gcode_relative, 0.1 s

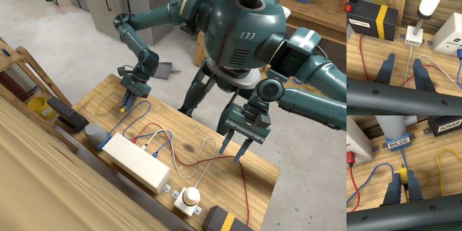R 511 -174 71, 74 3 -67, 3 -100 -1, 14. L 440 238 155, 74 10 -67, 14 -99 0, 36. Camera 690 223 658, -40 -33 -85, -66 75 2

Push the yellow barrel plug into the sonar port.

T1 G91 G1 X0.0 Y21.8 Z5.1 A0.0 B-0.1 C0.4 S0.0
